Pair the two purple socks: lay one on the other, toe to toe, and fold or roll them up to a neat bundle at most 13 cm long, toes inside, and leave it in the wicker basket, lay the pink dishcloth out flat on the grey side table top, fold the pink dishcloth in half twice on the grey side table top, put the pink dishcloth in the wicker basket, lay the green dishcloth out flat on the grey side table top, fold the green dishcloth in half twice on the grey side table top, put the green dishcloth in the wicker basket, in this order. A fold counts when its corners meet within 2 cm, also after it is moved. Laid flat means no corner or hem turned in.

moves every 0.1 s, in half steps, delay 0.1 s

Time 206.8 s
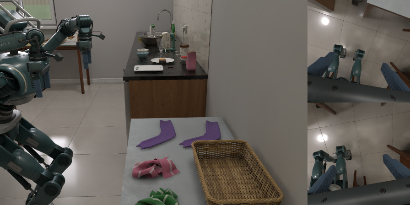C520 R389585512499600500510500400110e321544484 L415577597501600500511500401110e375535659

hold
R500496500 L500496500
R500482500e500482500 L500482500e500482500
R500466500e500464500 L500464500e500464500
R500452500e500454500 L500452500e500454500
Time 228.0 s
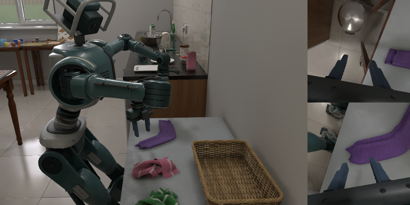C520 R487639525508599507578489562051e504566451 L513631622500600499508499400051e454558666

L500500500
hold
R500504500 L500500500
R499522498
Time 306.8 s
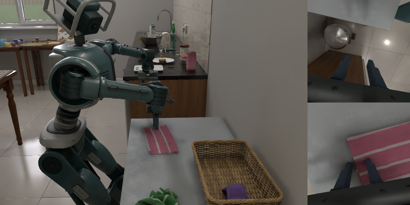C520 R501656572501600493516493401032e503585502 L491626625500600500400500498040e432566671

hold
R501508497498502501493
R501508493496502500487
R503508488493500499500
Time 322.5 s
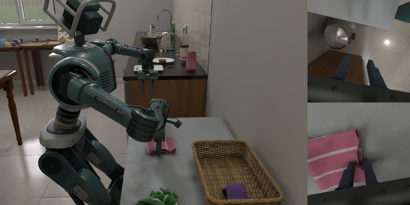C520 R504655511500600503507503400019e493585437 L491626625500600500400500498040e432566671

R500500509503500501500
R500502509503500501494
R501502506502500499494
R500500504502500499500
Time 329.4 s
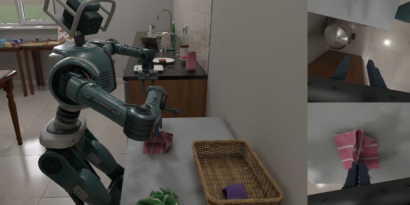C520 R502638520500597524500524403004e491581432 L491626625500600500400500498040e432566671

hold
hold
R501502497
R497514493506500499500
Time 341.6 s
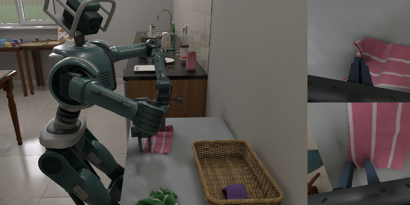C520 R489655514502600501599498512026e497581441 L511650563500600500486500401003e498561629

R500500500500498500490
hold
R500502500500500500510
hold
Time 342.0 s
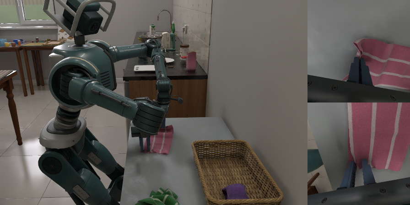C520 R489655514503600501599497513021e497581441 L511650563500600500486500401003e498561629

hold
R500500500
R502500499500500500492
R504500500
R507500501501500497490
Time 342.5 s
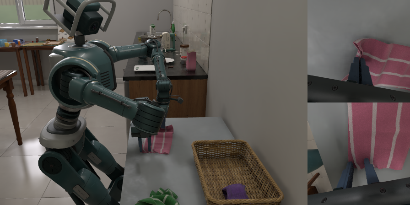C520 R490655514503600501599497513018e497581441 L511650563500600500486500401003e498561629

R508500503
R507502501501500497494
R507500501499500498494
R504500500499500498500
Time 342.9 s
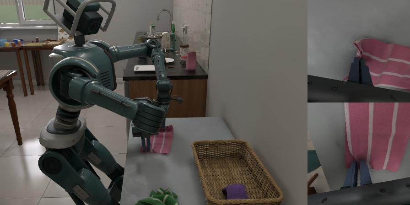C520 R491655514505600501599495513003e497581441 L511650563500600500486500401003e498561629

R504500500501500497500
R502500499501500497500
hold
R503490501
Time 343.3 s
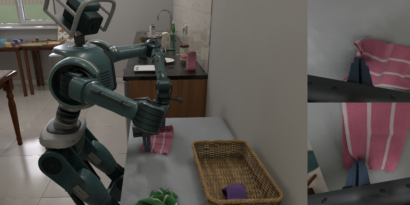C520 R492655514506600501599494513003e497581441 L511650563500600500486500401003e498561629

R507468501
R510464502
R505480502
hold
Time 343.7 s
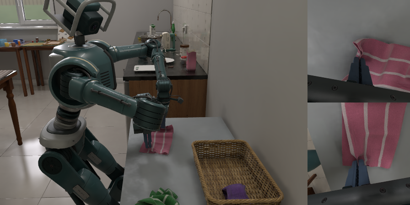C520 R493649514506600501599494513003e498578441 L511650563500600500486500401003e498561629

hold
hold
R508486498499506489500
R512474497498512477500
R497478499497516470500
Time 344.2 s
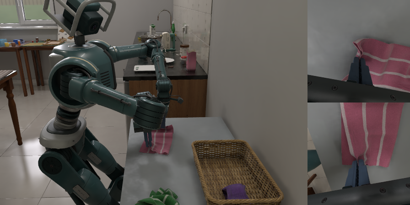C520 R494647514511599500599489510003e498577441 L511650563500600500486500401003e498561629

R480494500497518470500
R474516501497518470500
R475532503499516470500
R479538503502514471500
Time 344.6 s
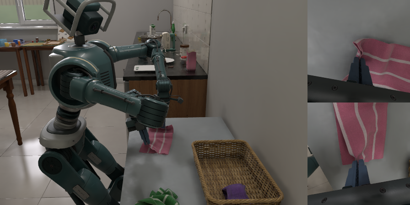C520 R491648514533594496594467498003e501583449 L511650563500600500486500401003e498561629

R486534502502512475500
R494518501500508487500
R498506501500502496511
R500500500
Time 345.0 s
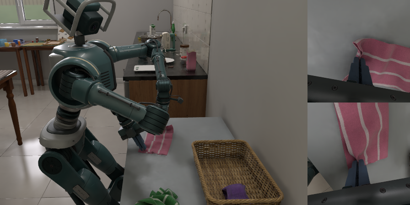C520 R488653515546588494588453491003e501590455 L511650563500600500486500401003e498561629

hold
hold
R497500499501500502500
R487500501502500519500
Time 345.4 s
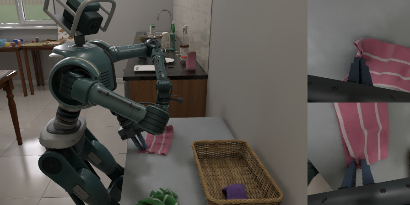C520 R488653515546588494588453492014e501590454 L511650563500600500486500401003e498561629

R478504504504500536500e495482471
R471506505505500544500
R470500503508500545516
R482478500506500532500
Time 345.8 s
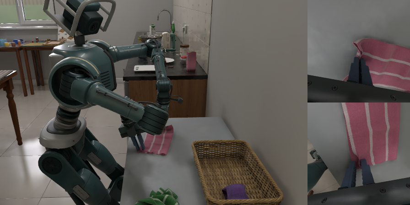C520 R483654515522597497597478491014e499587447 L511650563500600500486500401003e498561629

R499456494502500519500
R519446480502500514500
R534446464502500514500
R539456460502500514500
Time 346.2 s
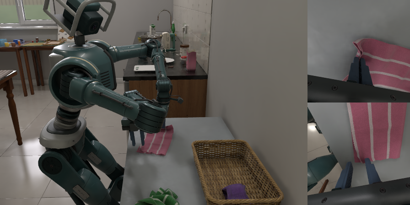C520 R484645512507600499599493490030e496578438 L511650563500600500486500401003e498561629

R534470469501500511500
R520486482501500506500
hold
R501500497
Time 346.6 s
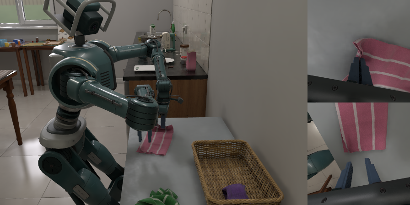C520 R490639507500600501599501490030e492575432 L511650563500600500486500401003e498561629

hold
R496502500499500498514
R479506503
R465508505
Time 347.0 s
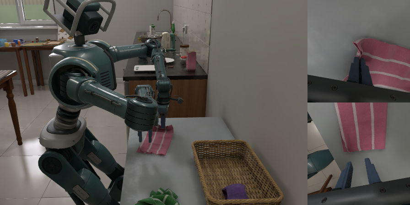C520 R489639507500600500599500490036e492575432 L511650563500600500486500401003e498561629

R473504504
R489502501
hold
hold
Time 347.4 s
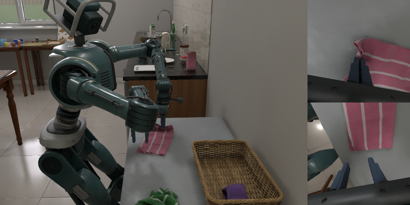C520 R485640507500600500599500490044e493576433 L511650563500600500486500401003e498561629

hold
R509506515500502500463e512500516
R519514531500504500500e522504534
R525518539500506500500
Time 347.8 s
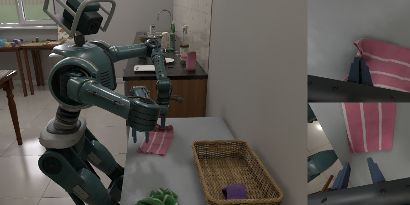C520 R487642510500600500599500489031e495577436 L511650563500600500486500401003e498561629

R522520538501506502500
R514528529
R504536518500502500500
R492540502
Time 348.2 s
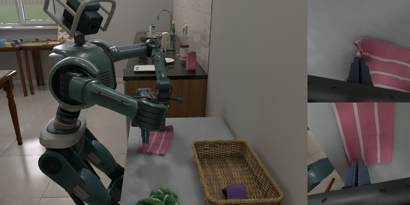C520 R490648517499600500599501486003e498581443 L511650563500600500486500401003e498561629

R482540491
R478534486
R481524487
R487514491500500500497
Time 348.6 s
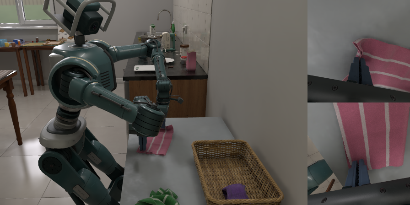C520 R486655514500600500599500485003e496585441 L511650563500600500486500401003e498561629

R494500496
R499476498500500500506 L500502500
R500448500
R500434500
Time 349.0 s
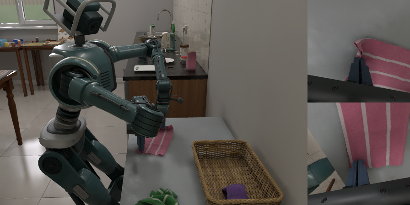C520 R485650514500600500599500485003e497583440 L511650563500600500486500401003e498561629

R500440500e508460498
R500462500
hold
hold
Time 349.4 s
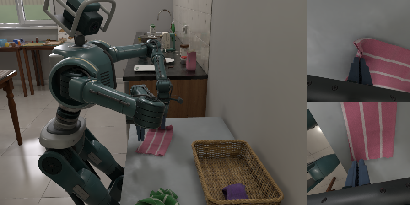C520 R485641514500600500599500485003e498577440 L511650563500600500486500401003e498561629

hold
R503496479500500500529 L497482484504502498500e509482481
R507490455 L494462468510504498500
R509486434 L490446450516504497500
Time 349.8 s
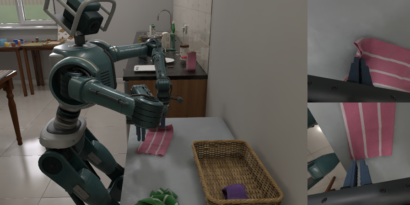C520 R486640509500600500599500485016e494575435 L511646560501600503484503401003e499558625

R511486424 L485442441520506495500
R515484418 L484448428520506495500
R514484416 L482462420520506495500
R514482416 L482478414520508495500e511484373
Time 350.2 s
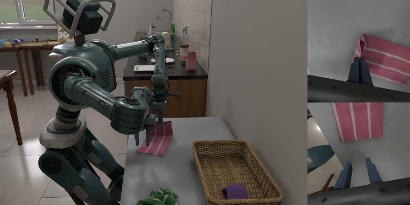C520 R489637492500600501599500485032e479571418 L508636545505598517481518404003e504552604

R512482417 L481492412520508495500
R512484417 L481508412521506497500
R513484423 L480522421519506498500
R510488438 L485528439514506498500
